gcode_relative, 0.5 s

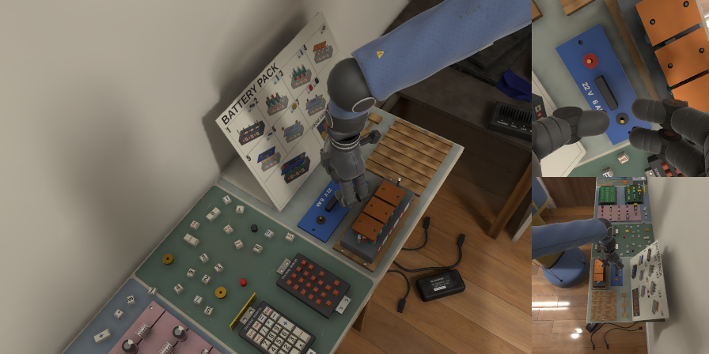R 745 -1 114, 1 0 -100, -100 1 -1, 19, tips 0 -22 159, 15 20 160, -15 20 160. Base. Camera 227 318 1092, 53 -15 -83, -40 -91 -9

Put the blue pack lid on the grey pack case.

G91 G1 X21.1 Y4.3 Z-19.7 A0.0 B0.1 C27.3 S18.9
